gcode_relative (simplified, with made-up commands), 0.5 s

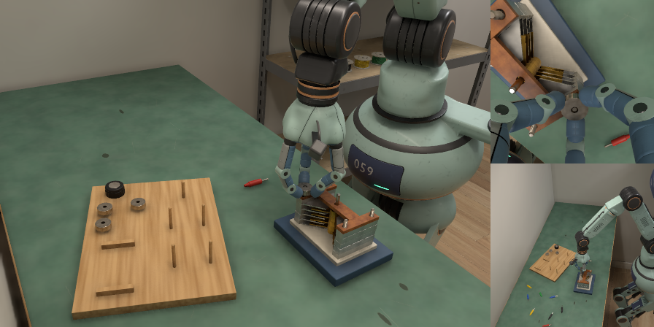R 401 87 96, -1 0 -100, 22 -97 0, 17, tips 0 -16 146, 18 5 146, -11 11 145. Base. Camera 890 457 497, -59 -62 -52, -74 67 3

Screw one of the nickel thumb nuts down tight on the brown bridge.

G91 G1 X0.6 Y0.7 Z-0.7 A0.1 B-0.3 C-10.1 S16.7
M100 (thumb) 0.0 0.1 0.9
M100 (index) -1.6 3.0 0.4
M100 (middle) -0.7 -3.4 -1.4
